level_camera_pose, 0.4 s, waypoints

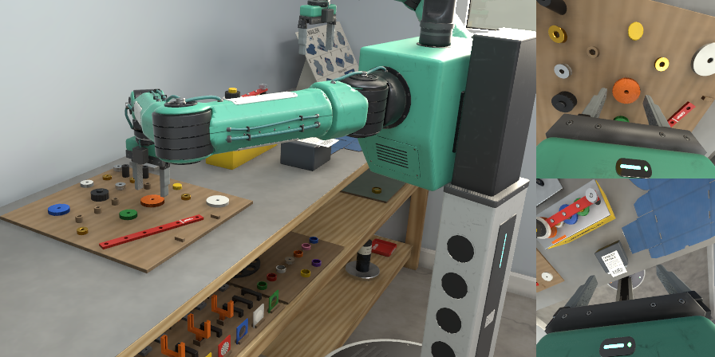R 148 311 1777, 0 100 0, 69 0 72, 110. L -267 586 1359, 0 100 1, 87 1 -49, 68. Base. Camera 1496, 1 38 93, 100 -3 0
R537578694500600500569500572110 L433647590500600501587501451068 B500500500

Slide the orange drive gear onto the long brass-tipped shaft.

L434653590
